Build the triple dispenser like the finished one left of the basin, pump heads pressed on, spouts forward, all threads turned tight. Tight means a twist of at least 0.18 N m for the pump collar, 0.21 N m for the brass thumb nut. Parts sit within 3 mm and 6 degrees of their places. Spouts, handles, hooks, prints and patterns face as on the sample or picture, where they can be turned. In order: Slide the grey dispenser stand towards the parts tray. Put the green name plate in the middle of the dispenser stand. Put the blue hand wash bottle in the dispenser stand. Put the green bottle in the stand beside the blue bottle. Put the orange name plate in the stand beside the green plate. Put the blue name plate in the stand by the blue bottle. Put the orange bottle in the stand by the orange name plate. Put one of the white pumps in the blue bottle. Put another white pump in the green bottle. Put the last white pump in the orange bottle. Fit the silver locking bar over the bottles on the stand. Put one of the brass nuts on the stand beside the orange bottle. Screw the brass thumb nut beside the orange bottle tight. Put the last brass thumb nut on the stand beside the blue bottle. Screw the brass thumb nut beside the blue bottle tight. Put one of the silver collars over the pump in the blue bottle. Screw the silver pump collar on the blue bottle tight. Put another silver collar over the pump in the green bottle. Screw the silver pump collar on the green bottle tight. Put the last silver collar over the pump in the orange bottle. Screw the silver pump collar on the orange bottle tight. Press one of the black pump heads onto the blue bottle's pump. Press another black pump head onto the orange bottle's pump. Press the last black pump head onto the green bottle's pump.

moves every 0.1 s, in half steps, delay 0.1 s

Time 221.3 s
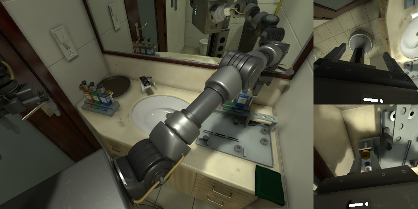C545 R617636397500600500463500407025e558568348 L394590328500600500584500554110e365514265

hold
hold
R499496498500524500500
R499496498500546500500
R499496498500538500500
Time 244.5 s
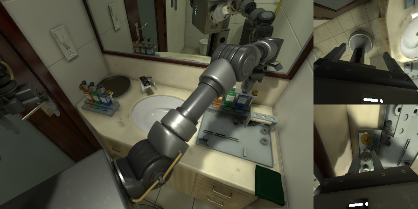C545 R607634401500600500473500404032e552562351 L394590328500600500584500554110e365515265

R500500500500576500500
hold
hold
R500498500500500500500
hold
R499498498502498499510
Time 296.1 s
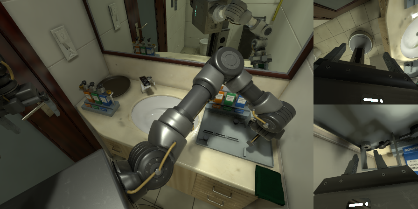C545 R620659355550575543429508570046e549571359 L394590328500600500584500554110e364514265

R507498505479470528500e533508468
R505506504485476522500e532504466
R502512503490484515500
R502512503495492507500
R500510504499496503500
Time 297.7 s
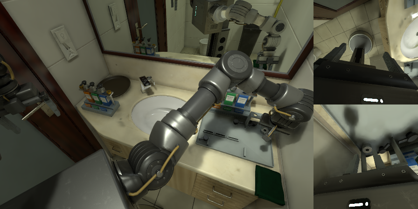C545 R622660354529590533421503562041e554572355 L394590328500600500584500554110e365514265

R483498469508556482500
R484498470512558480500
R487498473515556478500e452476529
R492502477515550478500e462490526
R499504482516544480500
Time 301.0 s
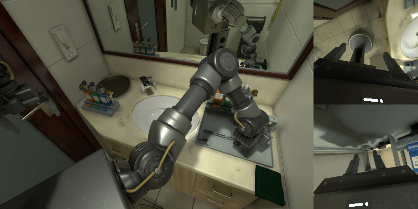C545 R617664354572556541450500587041e546572362 L394590328500600500584500554110e365514265

R519518514507516487500
R525518516506512490500
R528518514
R526514511
R518512508
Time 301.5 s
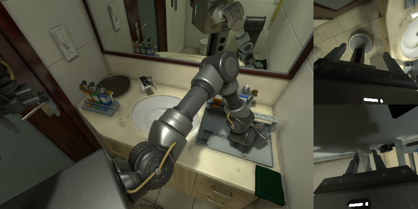C545 R623668358579549537458500591041e548574362 L394590328500600500584500554110e364514265

R509506504
hold
hold
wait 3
R500500500500500500487
hold
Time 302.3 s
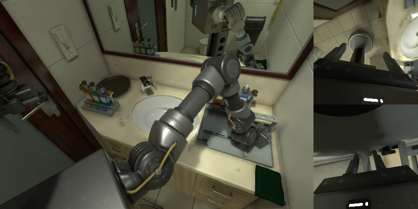C545 R624669359579549536458500591040e549575361 L394590328500600500584500554110e365514265

hold
hold
R499498498
R491490496500500500494
R479480491
R464470484
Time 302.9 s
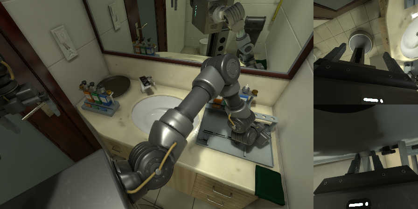C545 R624669358579549536458500591033e548575361 L394590328500600500584500554110e365514265

R446462477
R422448479
R405436486
R398426511
R400424537500502500500
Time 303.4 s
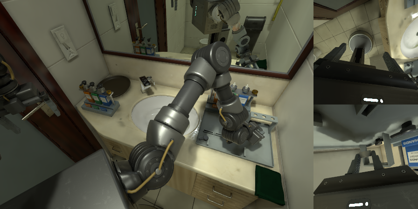C545 R608658354579549536458500591033e538565365 L394590328500600500584500554110e365514265

R412426565
R424430586500504500500e304480554
R436432599500504500500e318472526
R450434603500504500500e348468502
R464434609500504500500e385464486
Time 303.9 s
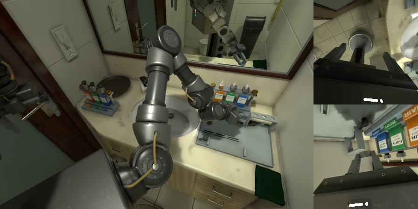C545 R587640371580549535460500592033e497555377 L394590328500600500584500554110e365515265

R475436617500504500500e411468480
R483438619e437476480
R490442618500502500500e457486485
R493448607500502500500e475492491
R495460590502502499500e487500498
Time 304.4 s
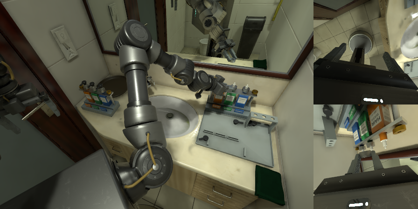C545 R581624399581549532463500593033e476549373 L394590328500600500584500554110e365515265

R497486557502502499500
R499510530
R500518509
R501514502
R499508498
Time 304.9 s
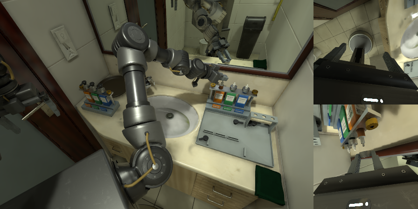C545 R580621413582549531465500594033e474551374 L394590328500600500584500554110e365515265

R499504498
hold
R500500500
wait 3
R500502500
R500508500
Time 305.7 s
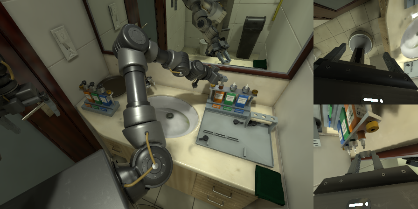C545 R580622413582549531464500593033e474552375 L394590328500600500584500554110e365515265

R500510500
R499512498
R499512498
R500512500
R500512500
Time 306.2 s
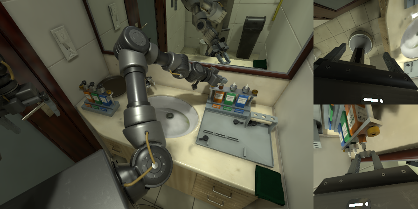C545 R580625413582548531464500593033e474554376 L394590328500600500584500554110e365515265

R500512500
R499512498
R500512500
R500512500
R500510500
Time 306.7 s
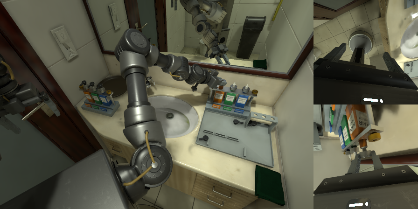C545 R580628413582549531464500593033e474556377 L394590328500600500584500554110e365515265

R499508498
R501504497
R502502499
R500504500
R500508500
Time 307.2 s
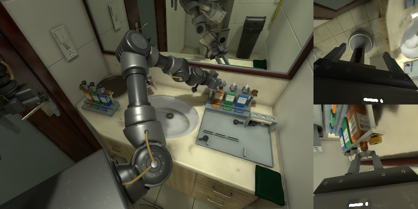C545 R580630413582549531464500593033e474558378 L394590328500600500584500554110e365515265

R500510500
R500510500
R500510500e505502502
R499506498
R500500500
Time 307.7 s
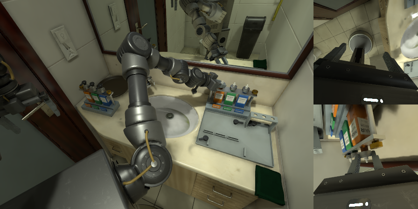C545 R580633413582548531464500593033e475560379 L394590328500600500584500554110e365515265

hold
R500500500
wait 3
R500500500500500500511
hold
hold
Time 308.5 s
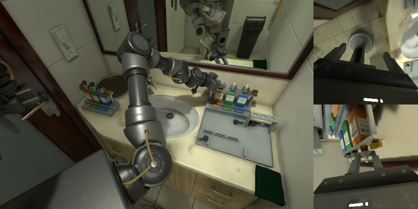C545 R580633413582548531464500593033e475559379 L394590328500600500584500554110e365515265

hold
R499498498
R494496497497500504500
R484492493497500506500
R480488493491498516500
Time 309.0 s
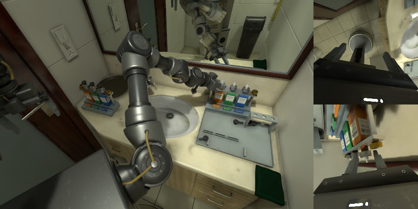C545 R579632413581550531464500593044e475559378 L394590328500600500584500554110e365515265

R483486494484498529500
R491488496481496540500
R501492497480496546500
R507494501477496549500
R512492505477494549500
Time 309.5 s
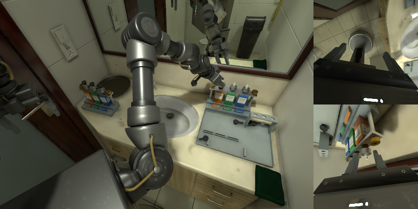C545 R576630412562575523462503592044e485544370 L394590328500600500584500554110e365515265

R513488507477494549500
R511488503479494548500
R508492502480494550500
R507496501480494550500
R503506498481494545500
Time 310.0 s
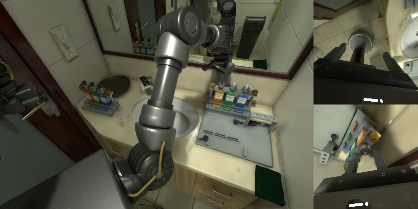C545 R579627413523597509456502590044e513539362 L394590328500600500584500554110e365515265

R499518498485496538500
R495526498491498525500
R497528499495498512500
R497520499
R497512499
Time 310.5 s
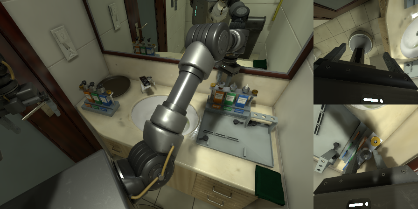C545 R579632413499600499452500588044e533548359 L394590328500600500584500554110e365515265

hold
R500502500
hold
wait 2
R499500498500504500484
R499500498500516500500
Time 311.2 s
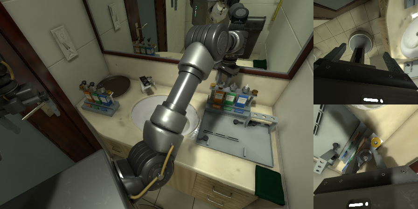C545 R579634413500600499452500588044e533549359 L394590328500600500584500554110e365515265

R500500500500554500500
R500500500500596500500
R500500500500620500500
R500500500500624500494
R500500500500626500500
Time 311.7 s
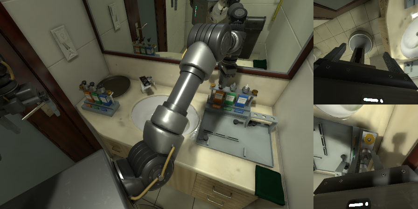C545 R579634413499600500507500600033e535548358 L394590328500600500584500554110e365515265

R500500500500624500500
R499500498500624500500
R499500498499624498500
R499500498499626498500
R500500500500624500500
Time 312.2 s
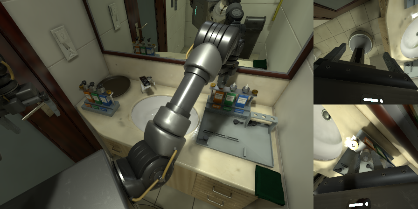C545 R579634413500600501592500539033e538548355 L394590328500600500584500554110e365515265

R502500499500624500500
R502500499500622500500
R500500500500624500500
R500500500500616500500
R500500500500578500500
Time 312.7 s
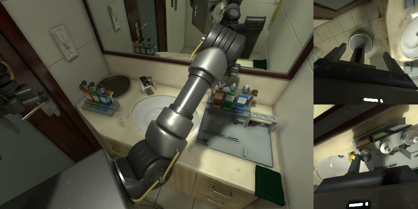C545 R579634413500600501577500437033e542551354 L394590328500600500584500554110e365515265

hold
hold
R499498498500500500500
hold
R500498500500498500510
R500498500500494500508
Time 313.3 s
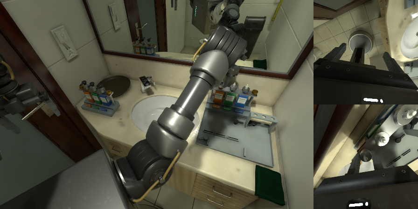C545 R579634413500600500551500414033e543553354 L394590328500600500584500554110e365515265

R499498498500466500500
R499498498500424500500
R499500498500390500500
R500500500500378500500
R500500500500374500500
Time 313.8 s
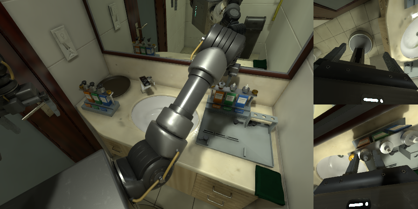C545 R579634413500600500589500455041e541551354 L394590328500600500584500554110e365515265

R498498501500374500500
R499500498500376500500
R499500498502376499500
R500498500502376499500
R500498500500378500500
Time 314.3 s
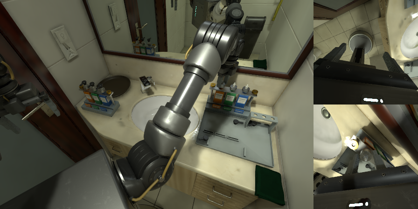C545 R579634413500600500580500559041e537548355 L394590328500600500584500554110e365515265

R500498500500376500500
R500500500500376500500
R500500500500376500500
R499500498500374500500
R497500499500402500500
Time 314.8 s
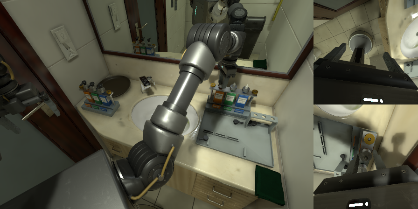C545 R579634413500600500485500599041e534548358 L394590328500600500584500554110e365515265

R498500501501448502500
hold
R502498499500500500500
hold
R499498498500502500487
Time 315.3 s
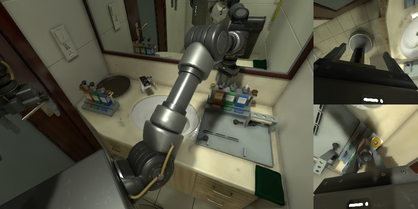C545 R579634413500600500452500588041e533549360 L394590328500600500584500554110e365515265

R497500499500504500500
R500500500500514500500
R500500500500554500500
R500500500500596500500
R500500500500620500494
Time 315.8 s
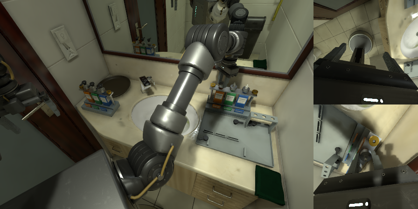C545 R579634413500600500475500597033e533549359 L394590328500600500584500554110e365515265

R500500500500624500500
R500500500500624500500
R500502500500626500500
R500502500500624500500
R499500498500624500500
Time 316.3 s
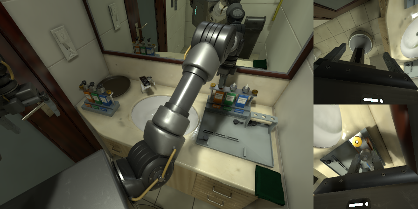C545 R579634413499600500575500567033e536548356 L394590328500600500584500554110e365515265

R500500500500626500500
R500502500500626500500
R500500500500624500500
R500500500500624500500
R500502500500624500500
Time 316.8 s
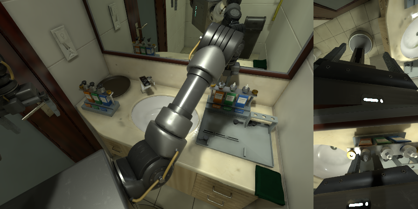C545 R579634413500600501593500464033e540549354 L394590328500600500584500554110e365515265

R499500498500618500500
R499500498500578500500
hold
hold
hold
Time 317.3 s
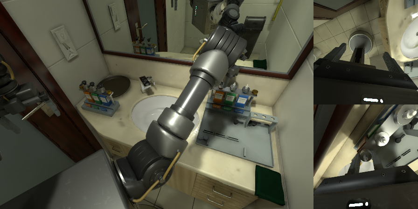C545 R579634413501600501551500414033e543553354 L394590328500600500584500554110e365515265

R500500500500496500510
R500500500500484500508
R500500500500446500500
R500498500500404500500
R499496498500382500500
R499496498500376500500
